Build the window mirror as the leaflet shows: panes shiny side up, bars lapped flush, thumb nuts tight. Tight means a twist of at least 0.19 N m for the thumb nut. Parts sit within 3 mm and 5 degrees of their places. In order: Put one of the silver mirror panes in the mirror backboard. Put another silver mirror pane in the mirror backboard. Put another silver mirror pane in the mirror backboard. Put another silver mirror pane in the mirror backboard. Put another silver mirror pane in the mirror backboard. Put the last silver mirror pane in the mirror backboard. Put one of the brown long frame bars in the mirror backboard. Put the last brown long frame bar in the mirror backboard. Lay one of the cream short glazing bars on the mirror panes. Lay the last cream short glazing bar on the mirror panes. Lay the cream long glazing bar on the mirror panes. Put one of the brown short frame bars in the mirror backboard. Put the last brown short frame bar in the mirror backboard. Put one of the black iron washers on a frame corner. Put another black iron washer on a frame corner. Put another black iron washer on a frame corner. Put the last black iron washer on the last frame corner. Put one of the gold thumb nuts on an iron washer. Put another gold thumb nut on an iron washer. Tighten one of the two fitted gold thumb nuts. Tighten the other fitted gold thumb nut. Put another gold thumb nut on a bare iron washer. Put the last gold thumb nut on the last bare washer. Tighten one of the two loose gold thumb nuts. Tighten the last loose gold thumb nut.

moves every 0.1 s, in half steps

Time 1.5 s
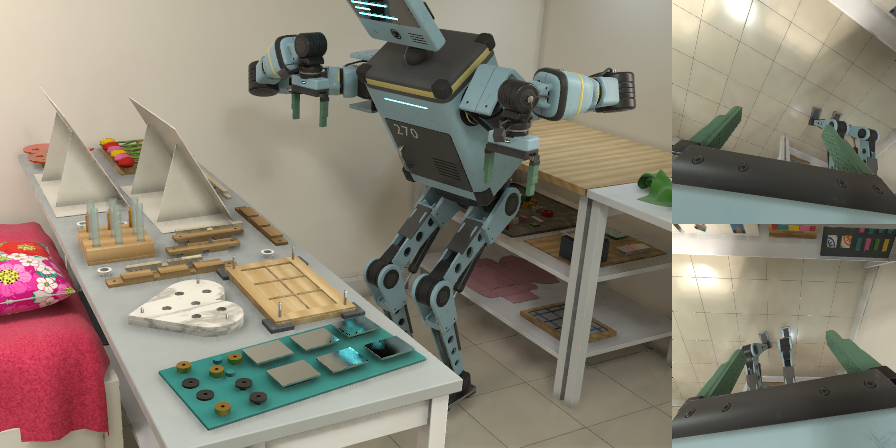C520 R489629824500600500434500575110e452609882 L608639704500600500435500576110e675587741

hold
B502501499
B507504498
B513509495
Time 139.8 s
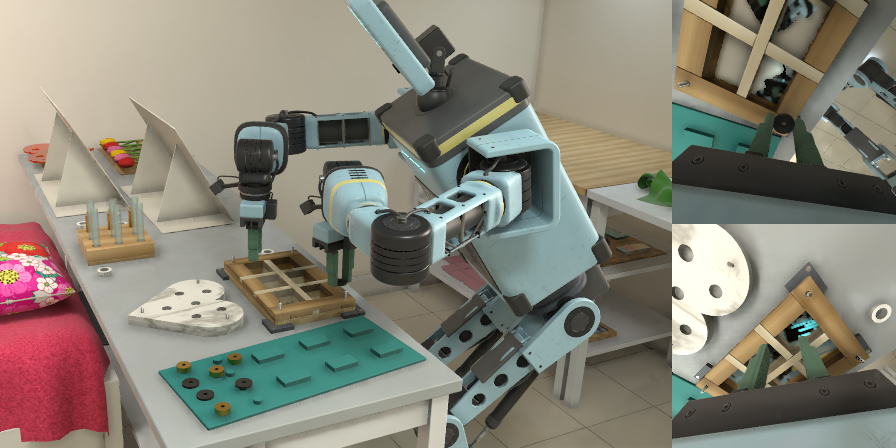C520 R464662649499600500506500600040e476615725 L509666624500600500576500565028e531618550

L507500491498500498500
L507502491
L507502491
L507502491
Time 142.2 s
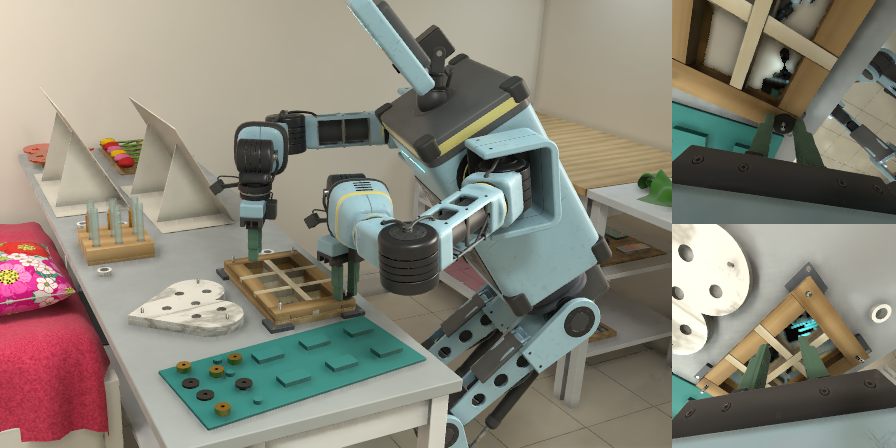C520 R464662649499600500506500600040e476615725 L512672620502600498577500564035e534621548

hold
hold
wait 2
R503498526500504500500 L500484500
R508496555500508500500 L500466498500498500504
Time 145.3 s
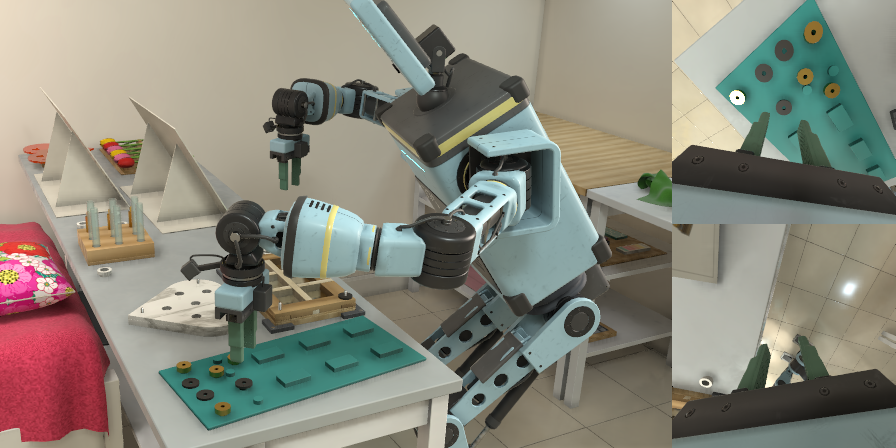C520 R478656752500600500555500583040e524610813 L468663543500600500532500595040e545614540

L500560500
L500550502
L500536502
L500524500
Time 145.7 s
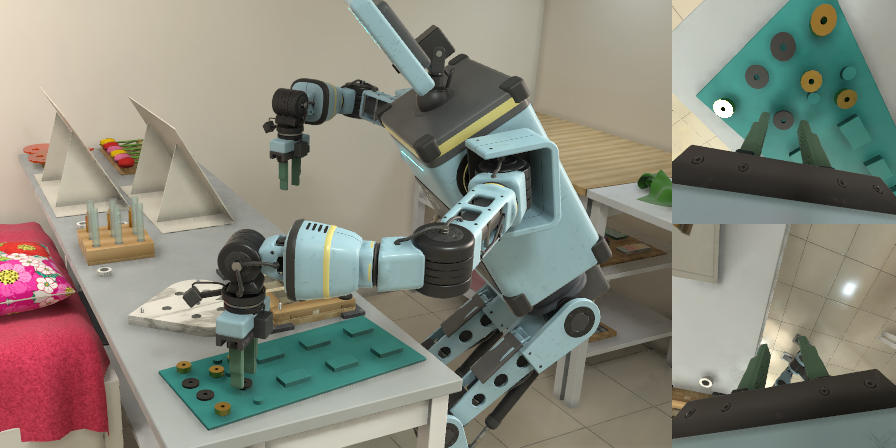C520 R478655751500600500555500583040e524611813 L468676543500600500533501595040e546618540

L500512500
L498504500
hold
L500500500500500500460
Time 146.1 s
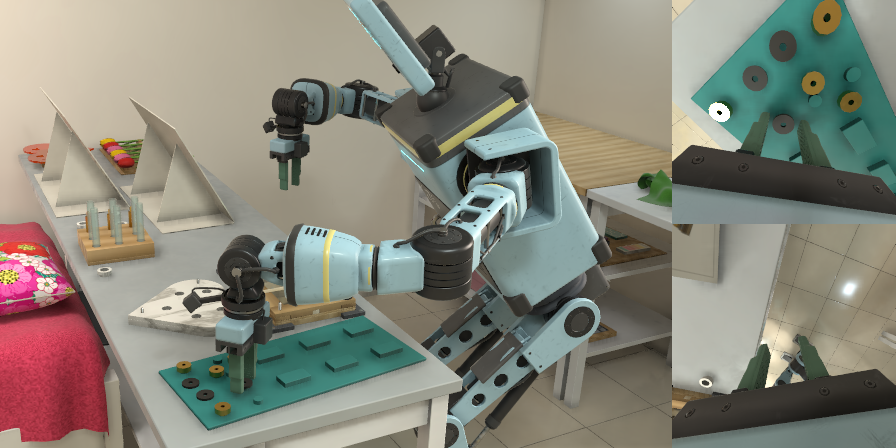C520 R478656751500600500555500583040e524611813 L468677543499600500533501595040e546619540

hold
hold
hold
hold
hold
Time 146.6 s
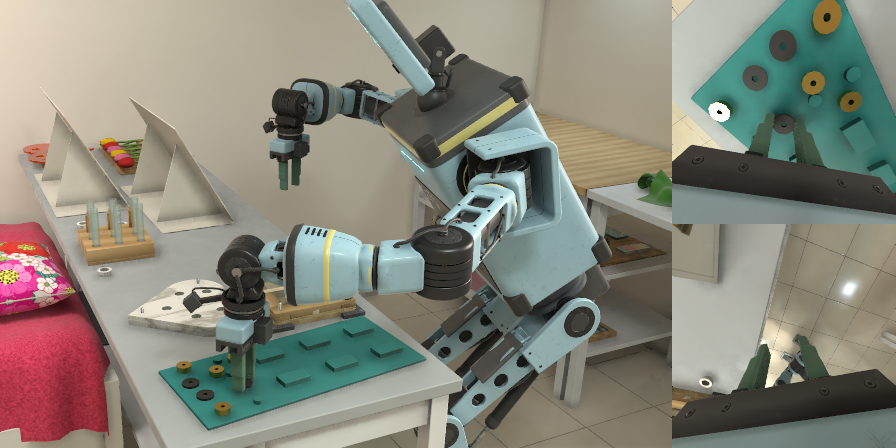C520 R478656751500600500555500583040e524611813 L468677543499600500533501595028e546619540

L500480500
L500460500
L500440500500498500500
L501432508500494498500
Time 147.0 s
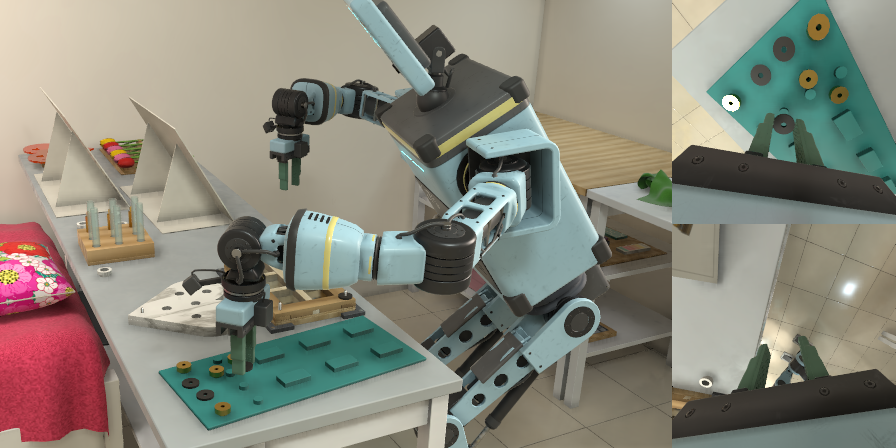C520 R478656751500600500555500583040e524611813 L468667543499600499531501595028e546616540

L503446548500488498500
L506472594500482500500e494488503
L508490614500478500500e490492505
L508498618502478500500
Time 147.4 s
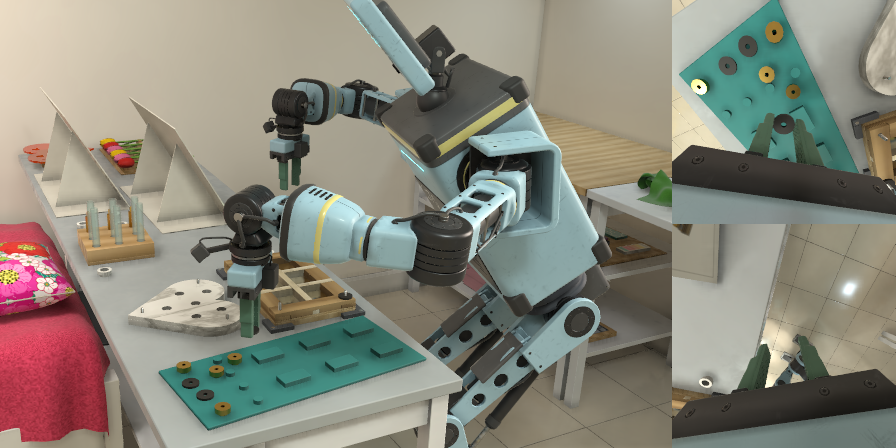C520 R478656752500600500555500583040e524611813 L470662563500600499517501598028e544613540

L509500620502478500500
L509500620502478500500
L511500620502478498500
L511500620502480498500e453502533
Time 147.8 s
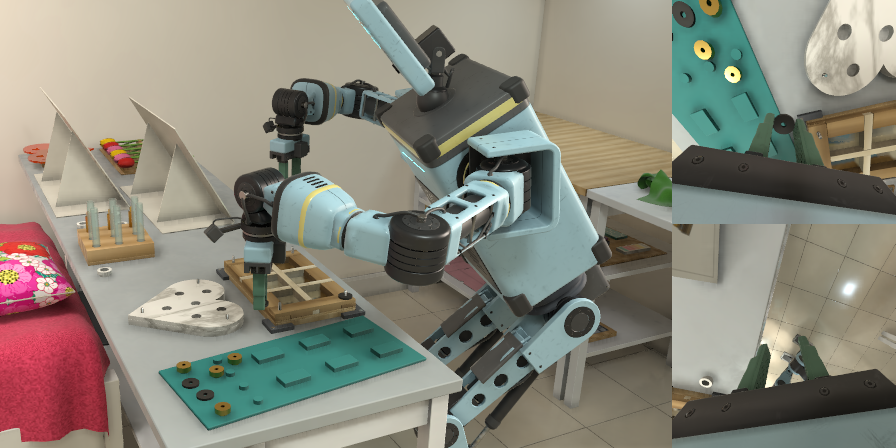C520 R478655751500600500555500583040e524611813 L472662590500600499501501600028e536615545

L508500618500480500500e448496540
L508500618500478500500
L509500620502478500500
L509500620502478500500
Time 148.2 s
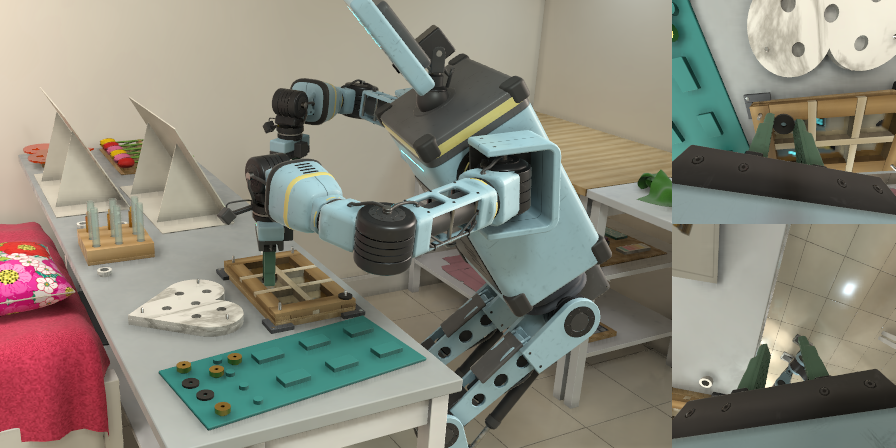C520 R478656751500600500555500583040e524611813 L474662616500600499485501599028e524615555

L508500618500478500500
L508500618500480500500e445500572
L509500620502480500500e448496578
L509500620502478500500
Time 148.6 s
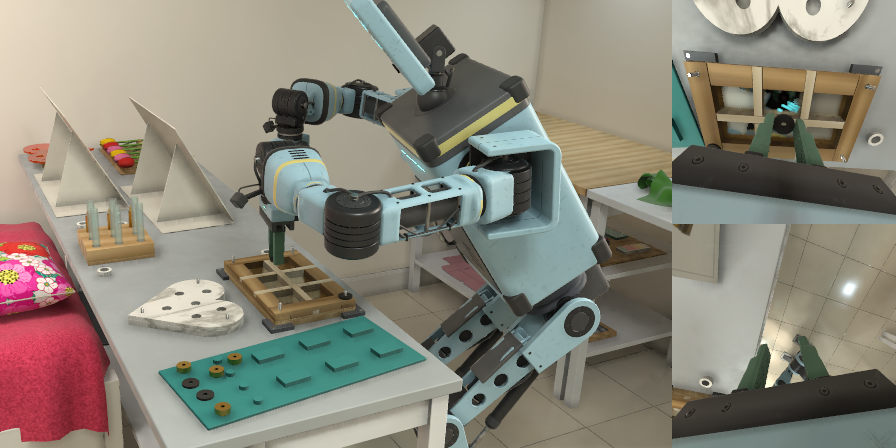C520 R478656751500600500555500583040e524611813 L477662643501600499469501595028e512616572

L510502618500478500500
L510500618500478500500
L510502612502480500500
L507506602502482502500e479498583
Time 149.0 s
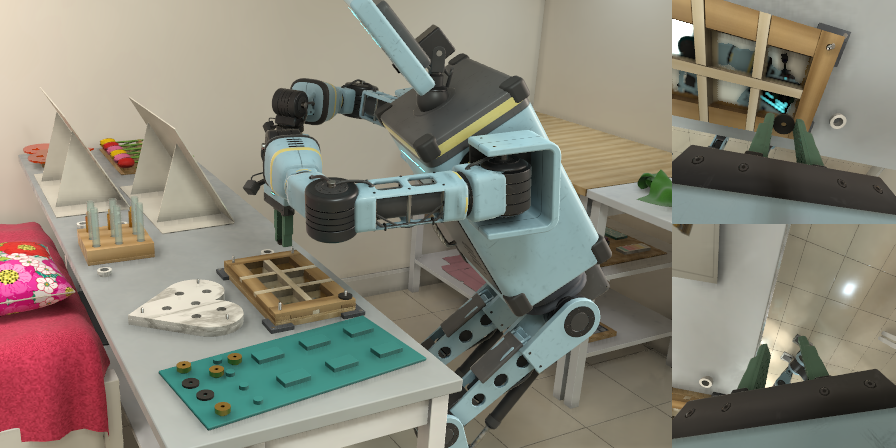C520 R478656752500600500555500583040e524611813 L479662668501600500454501589028e503617593

L503518570500488502500
L502528538500494500500
L501522514
hold
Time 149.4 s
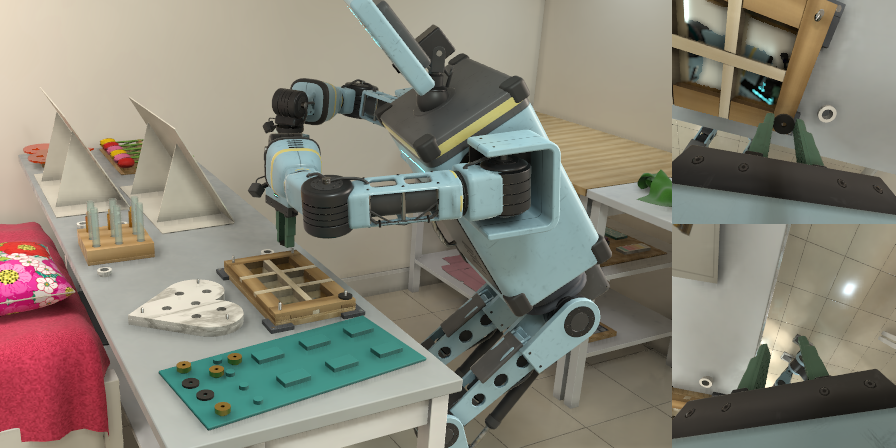C520 R478656751500600500555500583040e524611813 L479666676501600499450501587028e502618602

hold
L500500500
L504502502500500502500
L506502503
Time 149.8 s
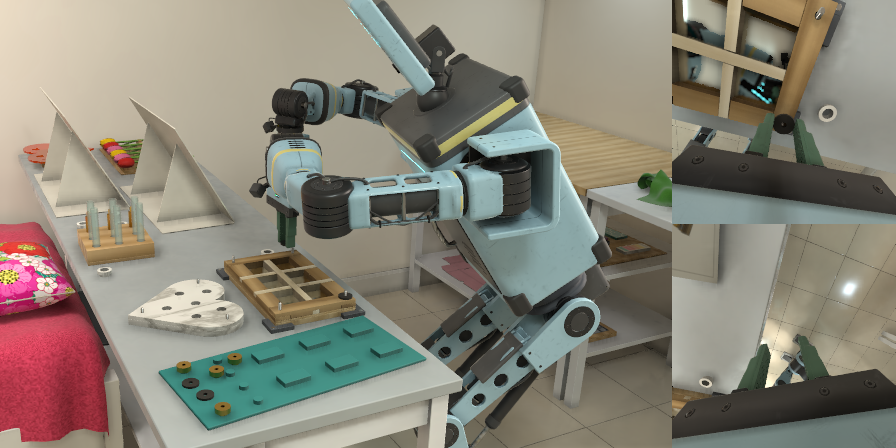C520 R478656751500600500555500583040e524611813 L480667676500600500450500587028e502618602

L509500505
L511500505
L509502505
L508502503
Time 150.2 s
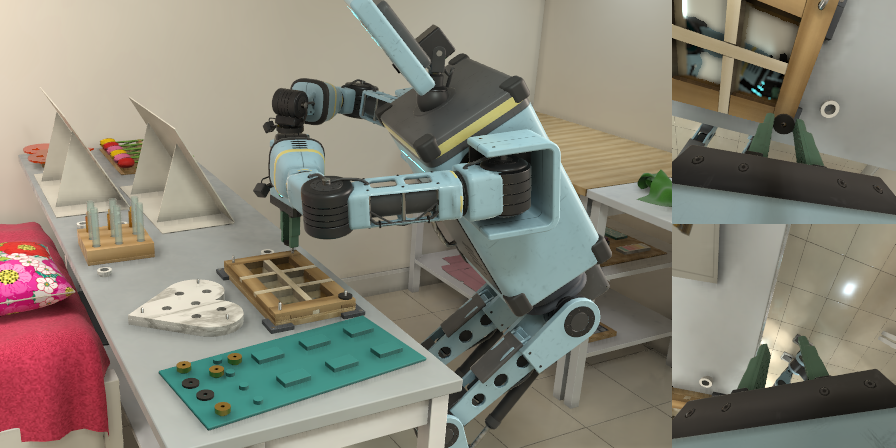C520 R478656751500600500555500583040e524611813 L482667677500600500450500587028e502619603

L508502503
L506504503500500502500
L504506504
L502508500
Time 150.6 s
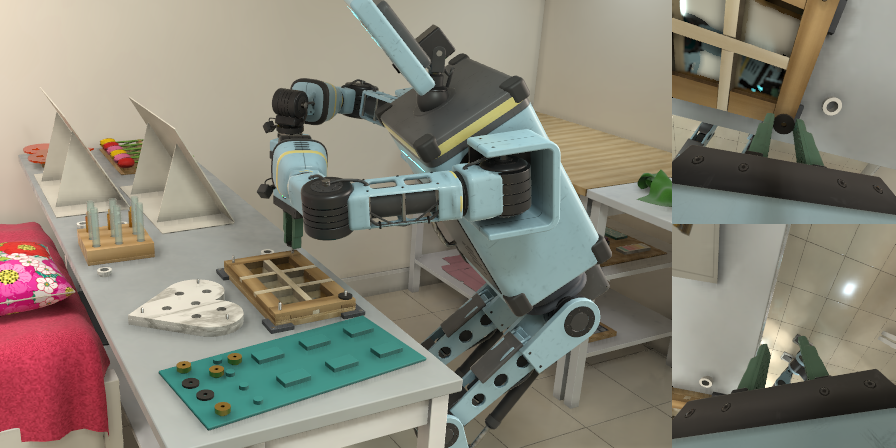C520 R478656751500600500555500583040e524611813 L483668678499600500450500587028e502619603

L500510500
L500512500
L500512500
L500510500
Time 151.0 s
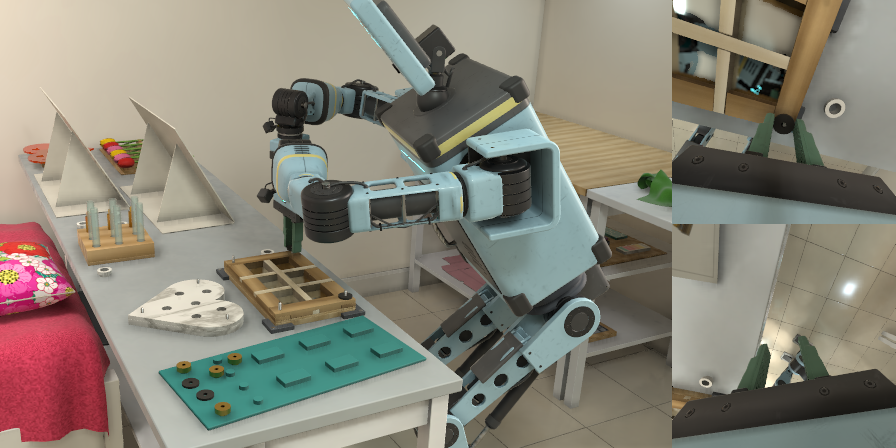C520 R478656751500600500555500583040e524611813 L483670678499600500450500587028e502621603

L500510500
L500510500
L500510500
L498508500
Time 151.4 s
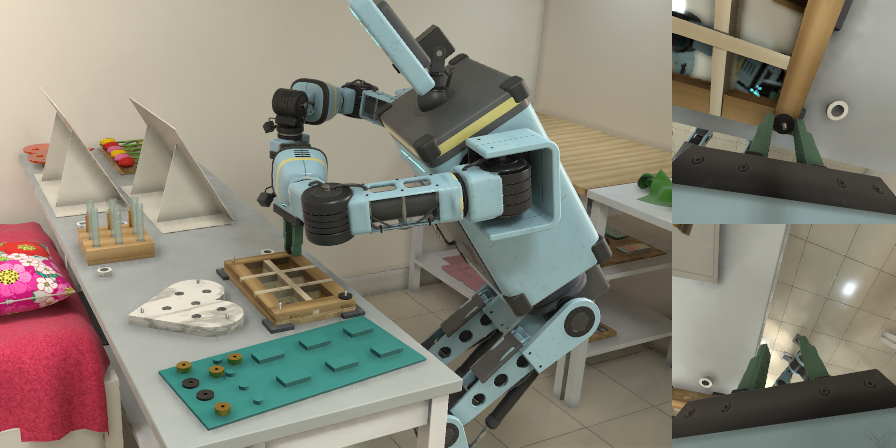C520 R478656751500600500555500583040e524611813 L483672678499600500450500587028e502622603

L500500500
hold
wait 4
L500500500500500500515
L498500500500500500508
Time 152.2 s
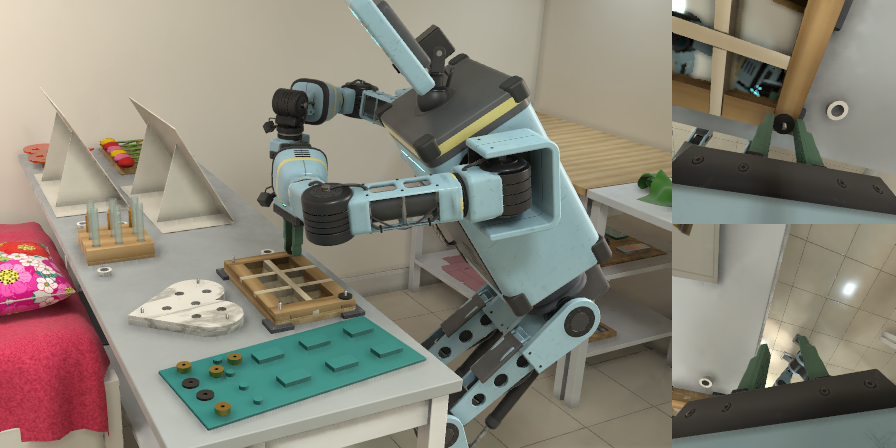C520 R478656751500600500555500583040e524611813 L483672678499600500450500587033e502622603

hold
L500500500
hold
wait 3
L500482500
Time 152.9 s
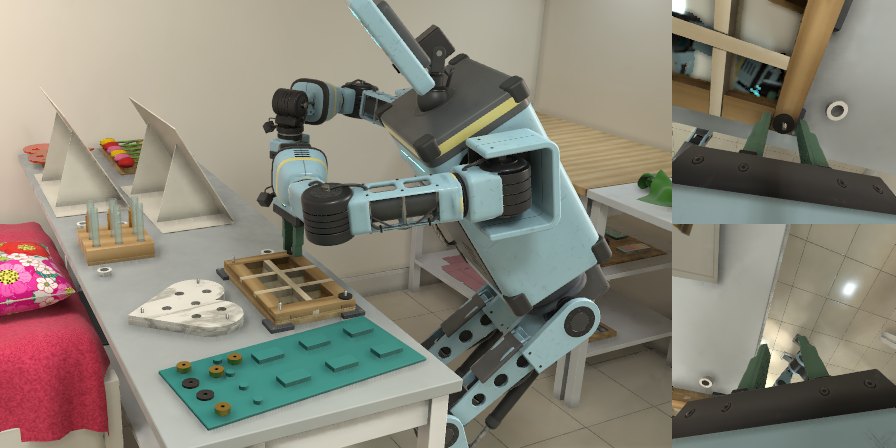C520 R478656751500600500555500583040e524611813 L483672678499600500450500587036e502622603

L500464496500500500503
L496452482500506500500
L492454461500512500500
L484470427500516500500
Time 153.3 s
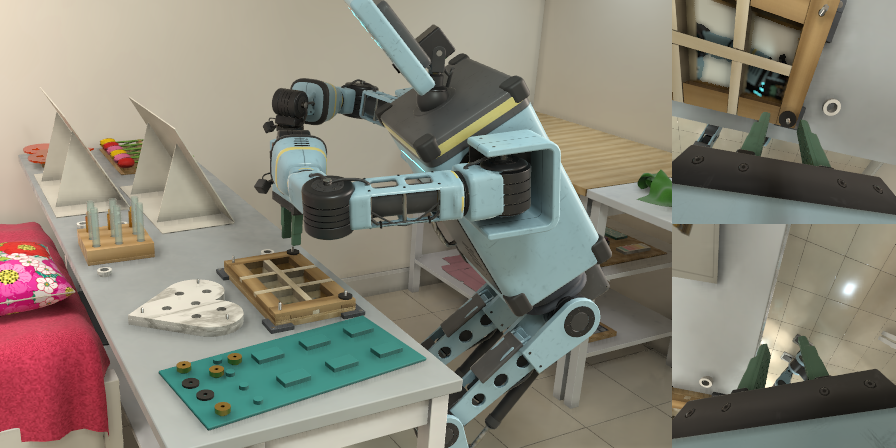C520 R478656752500600500555500583040e524611813 L482663673499600500454500589039e502617599

L479492398500518498500
L478500384500520498500e530496404
L476500384500520500500e535494410
L476500384498520500500e539496415
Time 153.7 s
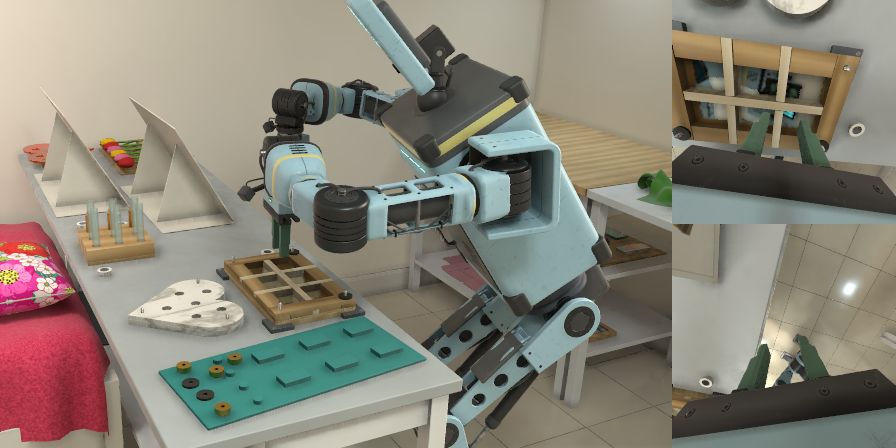C520 R478656751500600500555500583040e524611813 L478662652499600500466500594039e508617579

L476502384498520500500e542498423
L476500384500518500500e545498429
L476500384500518500500e545496435
L476500384498520500500e546494441
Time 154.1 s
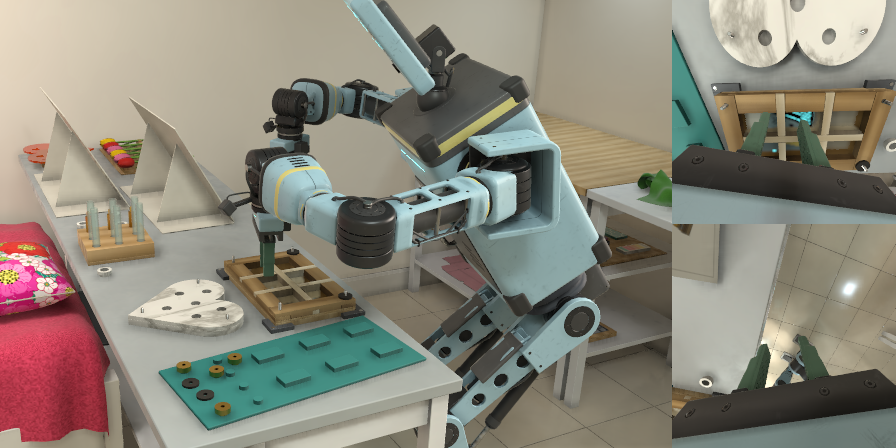C520 R478656751500600500555500583040e524611813 L471662623499600500482500598039e518616562

L476500384498520500500e547494447
L476498386500518500500e540494458
L476500386500518498500e540496462
L476500384498520500500e535494468
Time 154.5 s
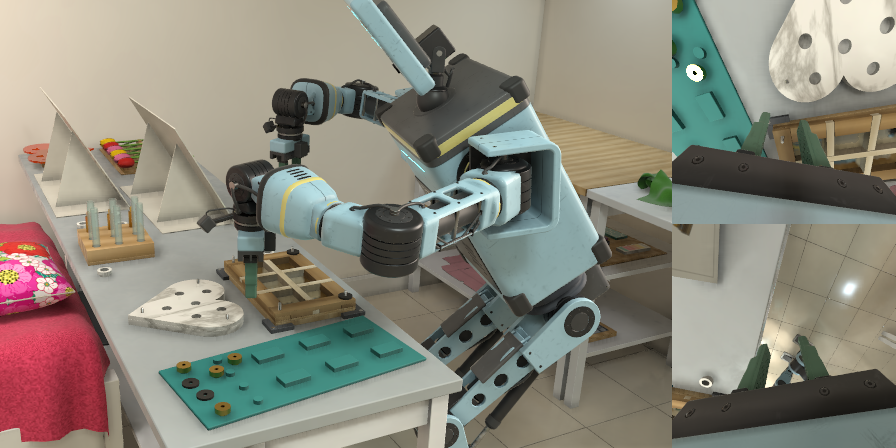C520 R478656751500600500555500583040e524611813 L467662601500600500495500600039e528615552

L476500384498520500500
L476500384500520500500
L476500384500520500500
L476500384498518500500
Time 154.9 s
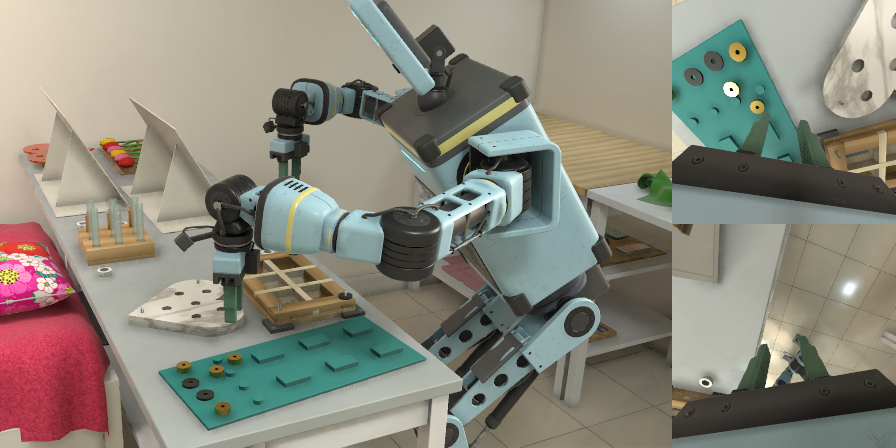C520 R478656751500600500555500583040e524611813 L460662572500600501512499599039e533614547

L476500386498518500500
L479500392498518500500e496486502
L479500400498518500500
L481500418498514502500
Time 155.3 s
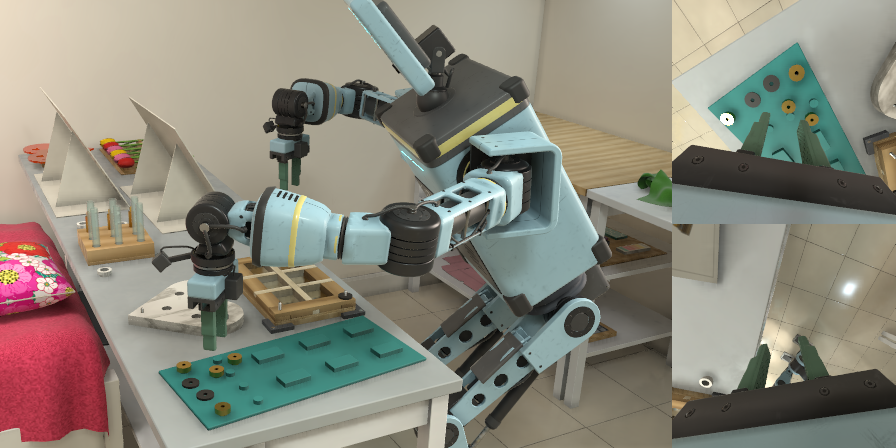C520 R478656751500600500555500583040e524611813 L455662548501600500525500597039e532612548

L486500439498510502500
L490500459498508500500
L491500473498506500500
L495500486
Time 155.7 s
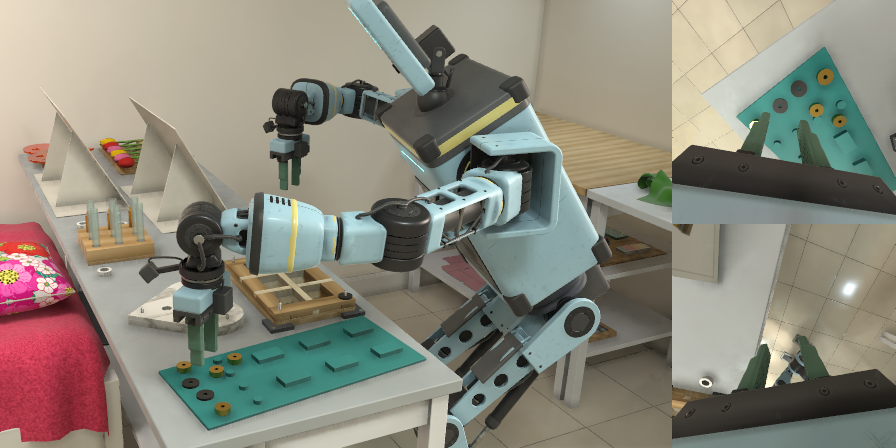C520 R478655751500600500555500583040e524611813 L453662538500600500531500595039e529612551

hold
L500500500500500500500
hold
hold
L500532500
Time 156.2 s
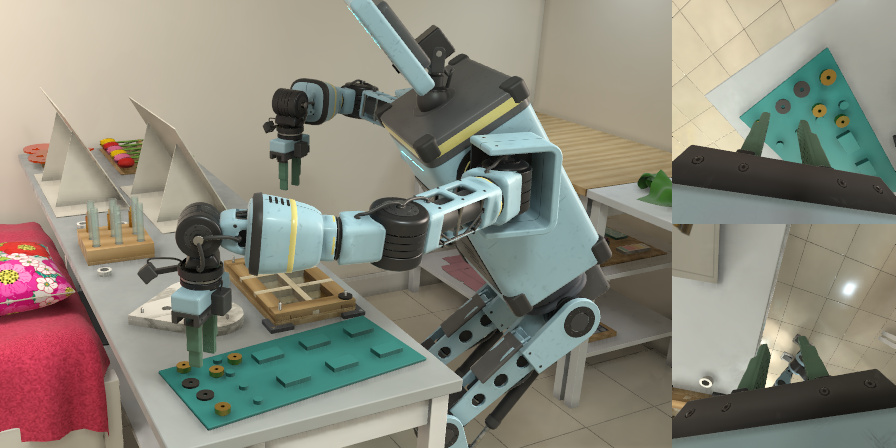C520 R478656751500600500555500583040e524611813 L453662537500600500532500595039e528612551

L502562500500502500500
L502568500
L502556498
L502542500
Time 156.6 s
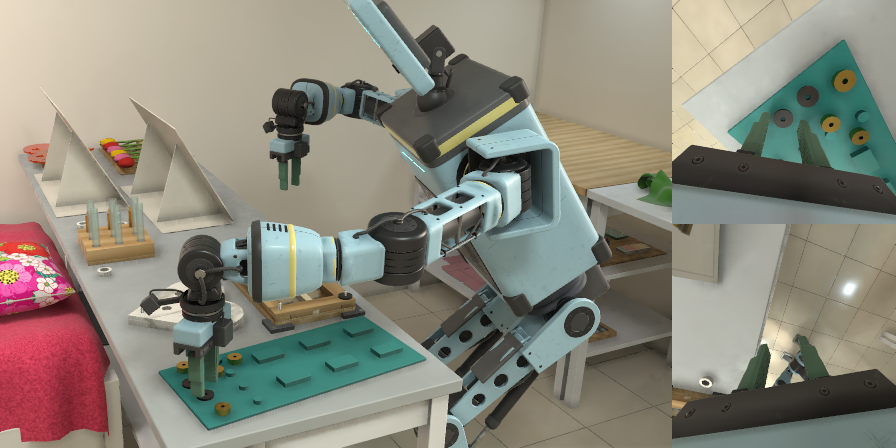C520 R478656751500600500555500583040e524611813 L453676536500600500533500595039e529618551

L500528500
L500512500
L500504500
hold
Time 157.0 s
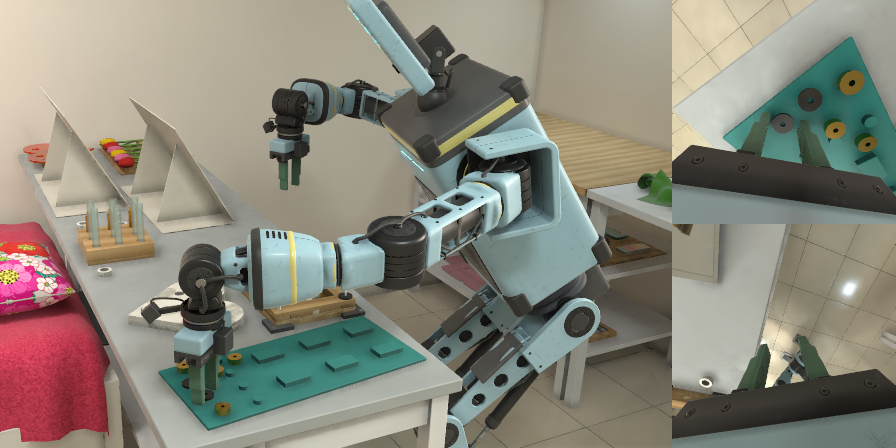C520 R478656751500600500555500583040e524611813 L453679536500600500533500595039e529620552

L500500500500502500461
hold
hold
hold
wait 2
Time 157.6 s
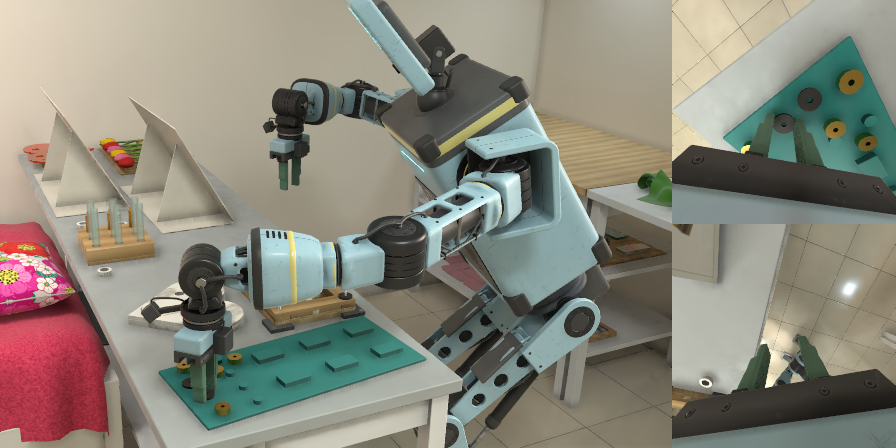C520 R478656751500600500555500583040e524611813 L453679537500600500533500594028e529620552

L500484500
L500464500
L500442500e502468496
L503432506e503462494
